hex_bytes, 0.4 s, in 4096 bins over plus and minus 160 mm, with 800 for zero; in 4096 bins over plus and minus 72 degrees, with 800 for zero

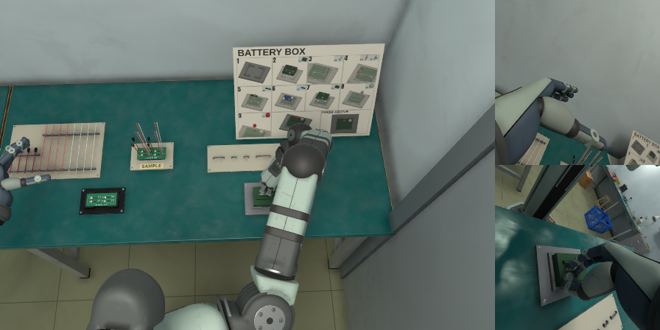R 81 1229 469, 0 100 1, -72 0 -69, 21, tips 13 23 104, 20 56 105, 5 56 105, -8 34 55. L -453 891 402, 80 9 59, 58 13 -80, 81, tips 13 10 103, 18 -89 104, 3 -89 105, -11 -90 102. Base. Camera 1279, 0 92 40, 100 0 0

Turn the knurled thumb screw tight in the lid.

8067EC852800800800BE6800800800800800800800800800800800800800800800800800800000800800800800800800800800800800800800800800800
